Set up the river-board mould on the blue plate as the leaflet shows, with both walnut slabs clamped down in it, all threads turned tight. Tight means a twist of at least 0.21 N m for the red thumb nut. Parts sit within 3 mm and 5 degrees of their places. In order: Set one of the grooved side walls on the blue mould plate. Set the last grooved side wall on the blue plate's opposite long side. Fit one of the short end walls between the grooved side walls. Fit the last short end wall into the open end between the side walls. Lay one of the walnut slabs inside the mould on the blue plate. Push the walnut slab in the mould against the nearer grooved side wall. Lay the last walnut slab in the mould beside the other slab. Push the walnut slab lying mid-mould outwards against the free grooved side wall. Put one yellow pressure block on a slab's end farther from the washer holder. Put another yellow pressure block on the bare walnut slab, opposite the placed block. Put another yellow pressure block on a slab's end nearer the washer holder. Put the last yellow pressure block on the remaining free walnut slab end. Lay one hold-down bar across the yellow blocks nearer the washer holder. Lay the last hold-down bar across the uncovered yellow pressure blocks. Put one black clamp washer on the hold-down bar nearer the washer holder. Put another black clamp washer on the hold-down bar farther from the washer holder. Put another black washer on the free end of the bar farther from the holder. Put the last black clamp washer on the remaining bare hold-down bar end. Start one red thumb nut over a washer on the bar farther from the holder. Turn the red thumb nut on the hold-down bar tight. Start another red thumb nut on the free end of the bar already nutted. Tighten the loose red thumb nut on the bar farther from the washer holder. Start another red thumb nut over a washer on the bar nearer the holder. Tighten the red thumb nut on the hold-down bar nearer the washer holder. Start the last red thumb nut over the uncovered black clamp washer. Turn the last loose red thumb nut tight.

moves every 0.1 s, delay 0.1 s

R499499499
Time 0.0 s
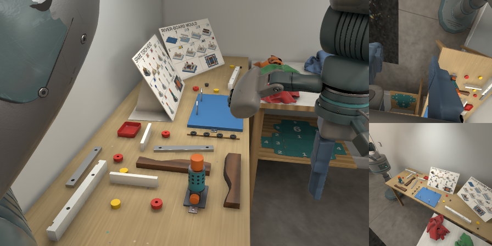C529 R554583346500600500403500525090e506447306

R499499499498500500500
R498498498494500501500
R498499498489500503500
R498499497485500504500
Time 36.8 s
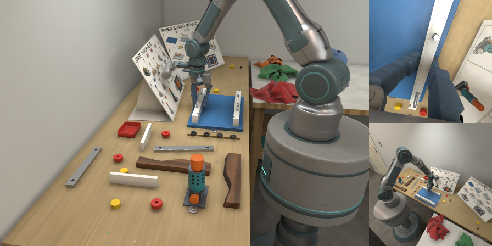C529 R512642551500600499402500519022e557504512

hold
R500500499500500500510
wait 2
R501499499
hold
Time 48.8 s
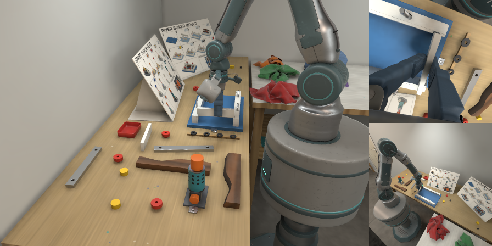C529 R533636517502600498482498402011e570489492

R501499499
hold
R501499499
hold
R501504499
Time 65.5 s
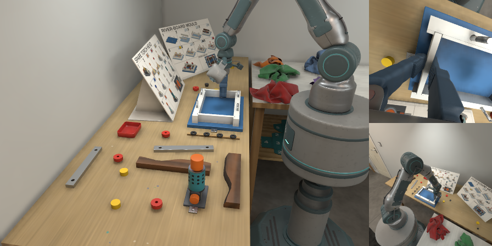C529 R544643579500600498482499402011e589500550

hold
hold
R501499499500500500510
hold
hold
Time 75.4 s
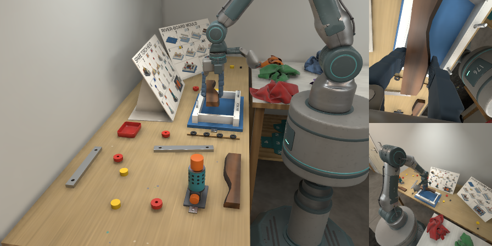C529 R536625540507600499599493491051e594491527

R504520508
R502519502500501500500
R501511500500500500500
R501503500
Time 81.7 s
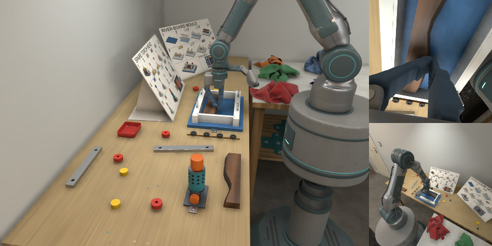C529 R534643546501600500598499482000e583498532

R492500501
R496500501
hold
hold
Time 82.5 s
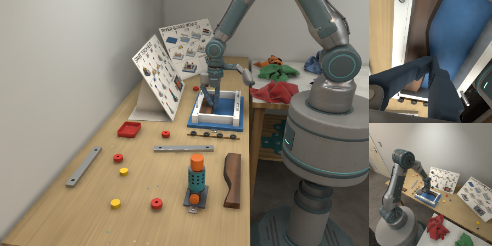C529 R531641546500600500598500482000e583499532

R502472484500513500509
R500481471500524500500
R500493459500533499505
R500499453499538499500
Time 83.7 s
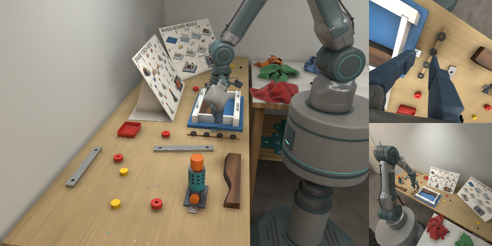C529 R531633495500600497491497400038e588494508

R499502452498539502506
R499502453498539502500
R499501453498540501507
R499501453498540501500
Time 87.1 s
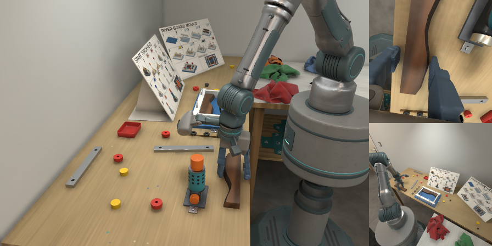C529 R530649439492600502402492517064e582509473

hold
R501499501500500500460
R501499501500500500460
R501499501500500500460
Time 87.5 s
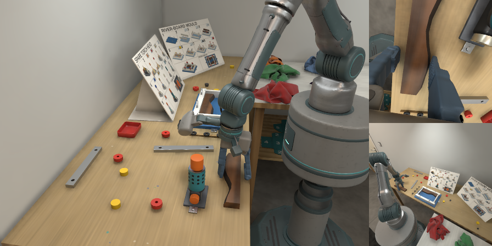C529 R530649439492600502402492517060e582509473

R501499501500500500460
R501499501500500500490
R501499501500500500490
R501499501500500500490
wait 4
R501491505
R501482511
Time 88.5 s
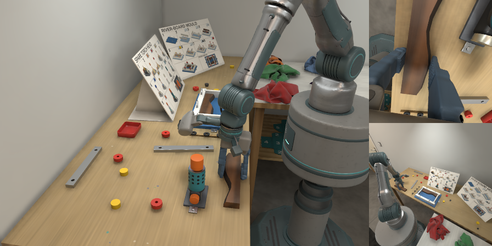C529 R530649439492600502402492517051e582509473

R501479525
R502481538
R502482548
R503482553
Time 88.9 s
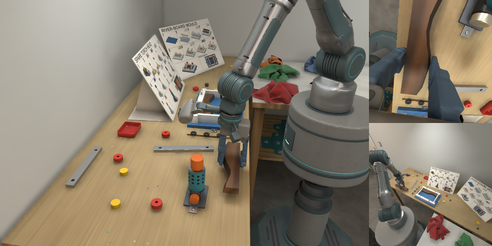C529 R531642449492600501402492517051e585503481

R503483555
R503485555
R502486556
R502487556
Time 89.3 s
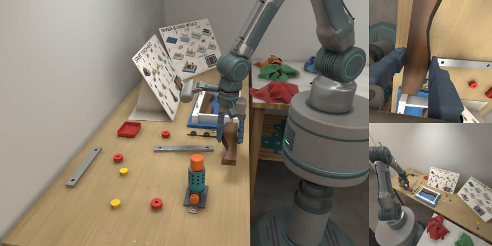C529 R532635473492600501402492517051e589495495

R503488556
R503489556
R503490557
R502492557
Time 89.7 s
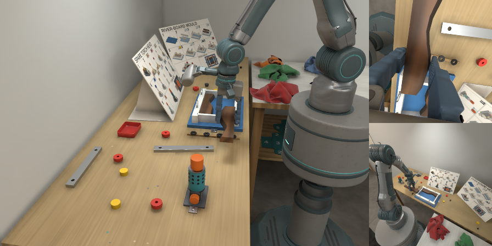C529 R532630497492600501402492517051e594491507

R503494558
R503495557
R502496557
R502497557
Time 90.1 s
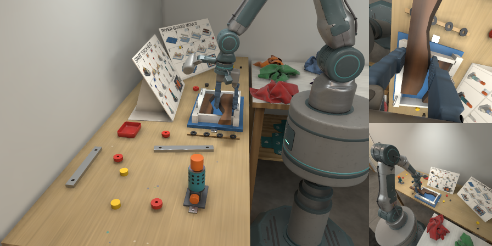C529 R533628522492600501402492517051e597489518

R502499557
R502500555
R502502546
R502506534
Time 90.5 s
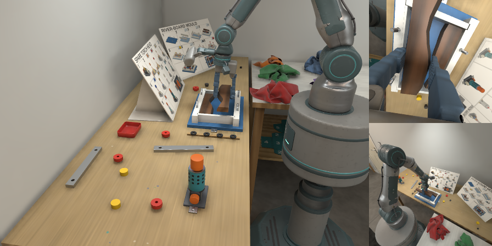C529 R534628546492600501402492517051e597490529

R501513519
R500516507
R500511501
R501503500
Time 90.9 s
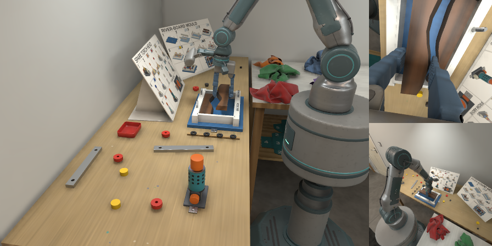C529 R534633556492600501402492517051e593493535

hold
hold
R500499499
hold
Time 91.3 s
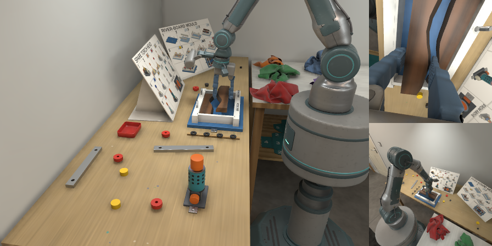C529 R534634556492600502402492517051e592494535

hold
hold
R501498499
R501498498
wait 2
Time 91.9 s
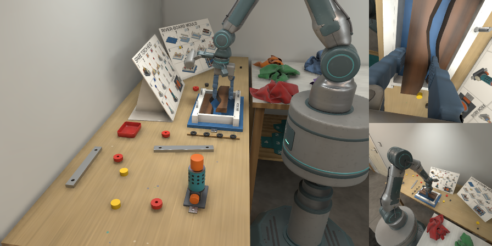C529 R534634556492600502402492517051e592494535

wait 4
R500501499500501500500
R500504498499501500500
R501506498
R501505499
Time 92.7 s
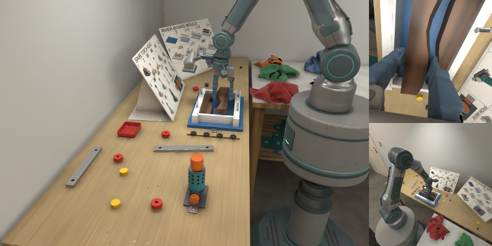C529 R534636555492600501402492518051e591494535

R501503499
hold
hold
hold
R501510500
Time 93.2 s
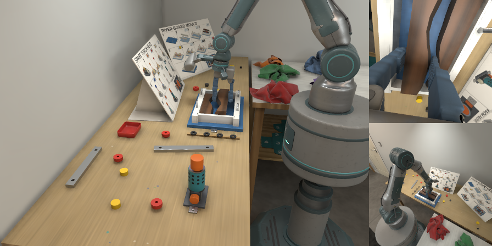C529 R534638555492600501402492518051e589495536

R501520500
R501518499
R501508499
hold
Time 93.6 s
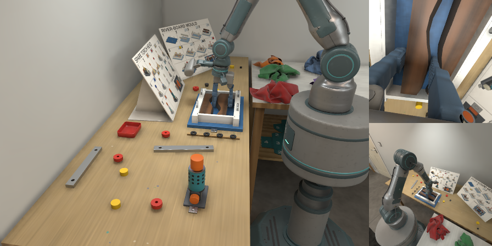C529 R534644556492600501402492518051e585499538

hold
hold
R501499499500500500510
R501499499500500500505
hold
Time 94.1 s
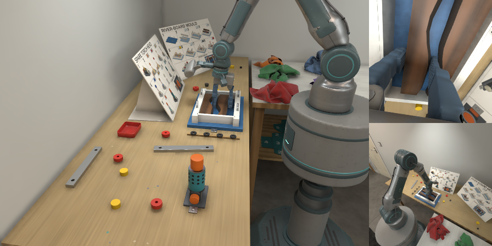C529 R534645555492600501402492518051e584499538

R501499500
hold
hold
hold
R500493499
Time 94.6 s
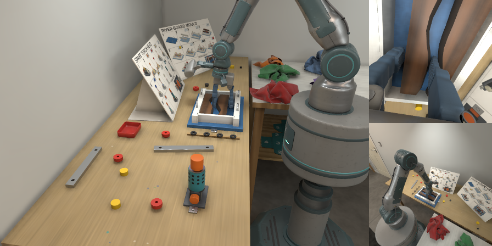C529 R534645556492600501402492518056e584499538

R500487499
R500486500
R500488500
hold
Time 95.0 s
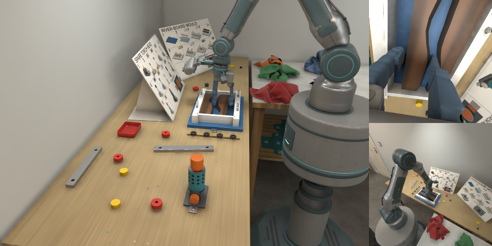C529 R534641556492600501402492518056e587497537

hold
hold
R501498499500500500460
R501498499500500500460
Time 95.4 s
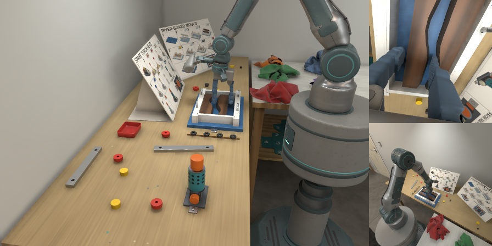C529 R534640556492600501402492518056e588496536

R501499499500500501460
R501499500500500501465
R501499500
hold
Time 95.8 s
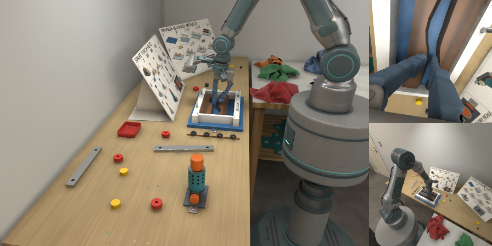C529 R534640556491600501402491518001e588496536

R500501499500500498500
R500503499500500496500
R501505499500500495500
R501506498499501495500
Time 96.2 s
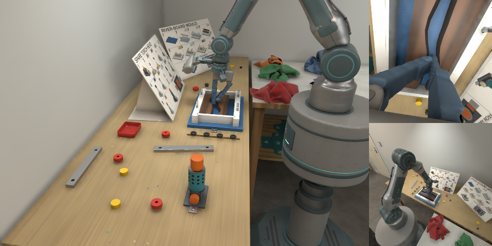C529 R534641556494600501402494518000e586497537

R504504498499501496500
R511502497
R516499496
R517499496
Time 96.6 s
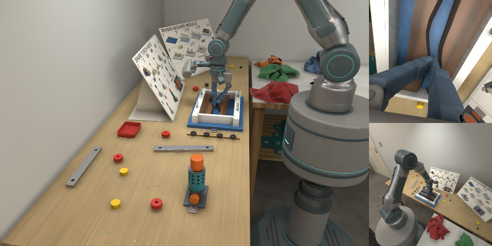C529 R535643555500600500402500519000e584499537

R514499497
R509499498
R506500499
R503500499
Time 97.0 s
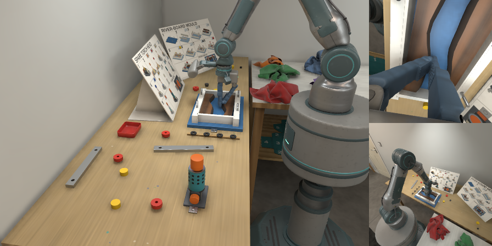C529 R541643554499600500402500519000e587497537

hold
hold
R499492500
R497483503500498500510
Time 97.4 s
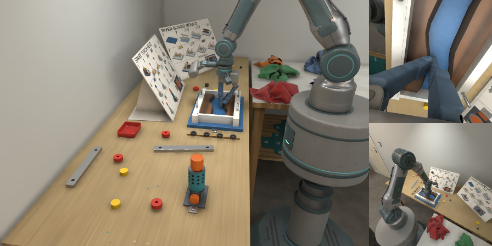C529 R541643554500600500402500519000e587497537

R497478512500493501507
R498479523500487501514
R498486537500479502500
R497492547500472503514
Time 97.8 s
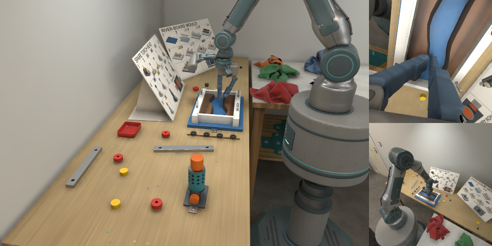C529 R540635559499600500400499508010e592494537

R497496552500470502500
R497496553500469502510
R498496552499469503500
R498497550499470503506
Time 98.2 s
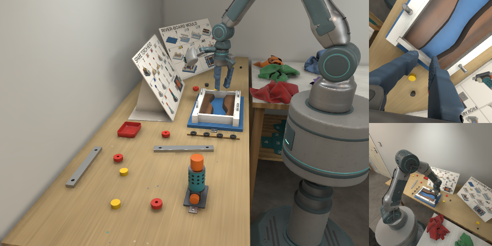C529 R538633581496600498406495465034e593497548

R498502542500474502500
R498509532500480501500
R499515518500488501500
R501517506
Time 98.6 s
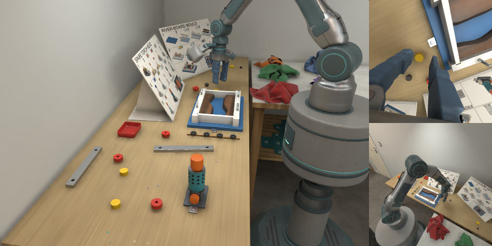C529 R537634600494600494427492432040e591503559

R502511500
R501503499
R501500499500500500500
hold
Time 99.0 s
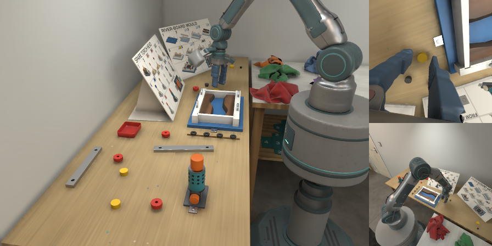C529 R537639602494600494430491429040e589506562

hold
hold
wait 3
R501506499
R501513499
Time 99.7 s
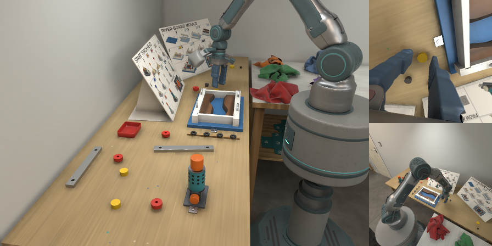C529 R537640602494600494430491429040e589506563

R501517499
R502515499
R503511500
R503506501
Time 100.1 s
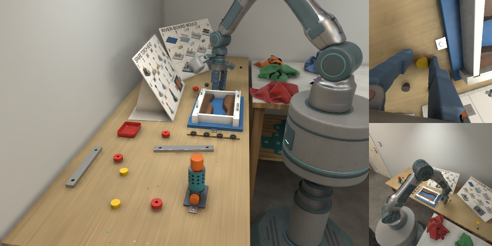C529 R538647602494600493430491429040e587510565

hold
hold
R501499499501500500490
R501499499501500500460
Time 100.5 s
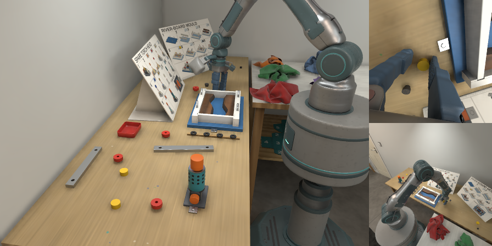C529 R538649603494600494430491429040e586511566

hold
hold
hold
hold
R500485499500499500500
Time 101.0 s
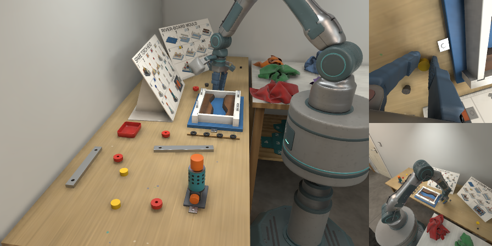C529 R538649603494600494430492429024e586511566

R499472496500498500500
R497464486500494500500
R494466474500488500500
R489474461500483500500
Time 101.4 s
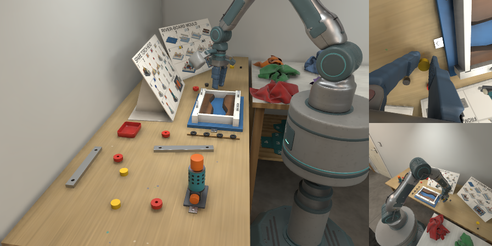C529 R537639600494600494433492426024e590505561

R487484452499479500500
R486490449499477500500
R487492450499477500500
R489495456499480500500
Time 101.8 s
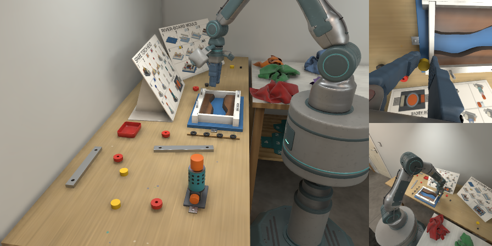C529 R532631581496600493458492410024e590499549

R492500465499485500500
R495507479499491500500
R498513491499496500500
R500510497
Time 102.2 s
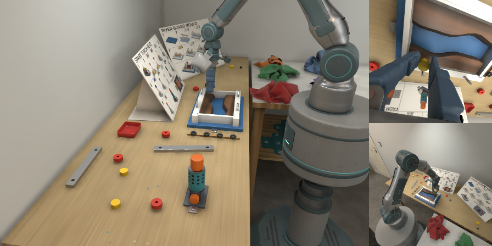C529 R528632566498600492480492402024e587499543

R500503499
R501499499
hold
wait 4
R501506499
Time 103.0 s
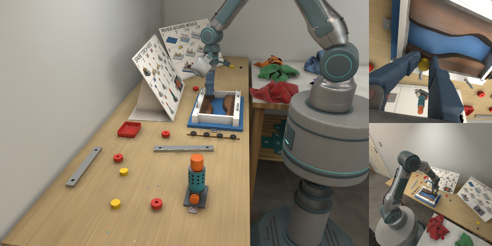C529 R527635566498600491481491402024e585500543

R501513499
R501513499
R501507500501499501500
R501502499
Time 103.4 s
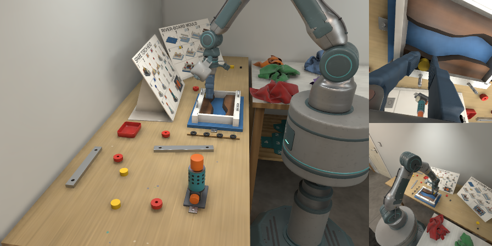C529 R527639566499600491481491402024e583502545

R501499499500500500500
hold
hold
R501499499500500500510
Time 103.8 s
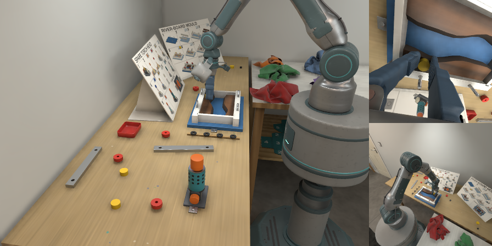C529 R527640566498600491482491402024e582502545

R501499499500500500508
hold
hold
hold
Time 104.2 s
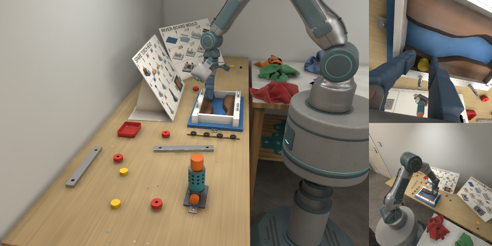C529 R527640566498600491482491402032e582502545

hold
R500489498
R500478499
R503468507500501501500
